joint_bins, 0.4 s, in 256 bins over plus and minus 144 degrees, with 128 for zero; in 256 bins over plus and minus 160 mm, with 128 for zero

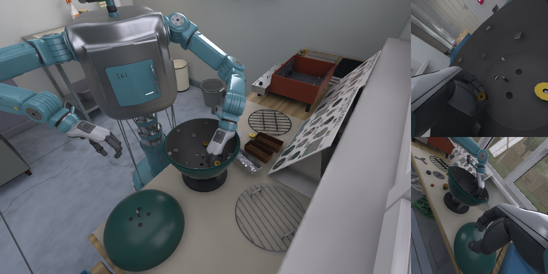R joints 105 54 -108 113 88 -35 3, 479 -139 1002, 6 8 -99, 54 84 10, 33, tips 15 23 124, 23 71 125, 7 71 125. L joints 59 37 -52 79 73 -62 -31, 583 199 902, 6 4 -100, -55 83 0, 18, tips 16 -32 123, 24 -64 125, 7 -65 125. Torso joints 325. Base. Camera 1033 8 1492, -69 23 -68, 36 93 -5

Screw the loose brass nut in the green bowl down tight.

128 128 128 128 128 128 128 87 128 128 128 128 128 128 128 128 128 133 122 127 114 137 118 102 7 128 128 128 128 128 128 128 128 128 128 128 128 128
